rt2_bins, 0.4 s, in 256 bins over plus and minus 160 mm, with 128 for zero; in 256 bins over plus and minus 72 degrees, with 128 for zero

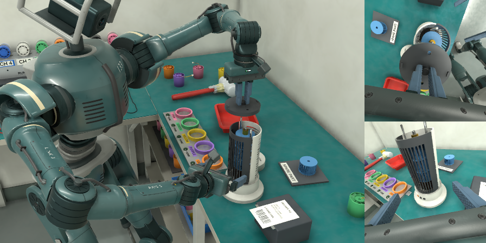R 438 114 150, 1 94 -35, 100 -1 1, 110. L 408 273 305, 0 1 -100, -65 -76 0, 15. Base. Camera 851 -704 871, -48 71 -52, 83 55 -2

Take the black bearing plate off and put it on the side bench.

0 128 128 128 128 128 128 1 91 184 102 128 128 128 233 128 128 128
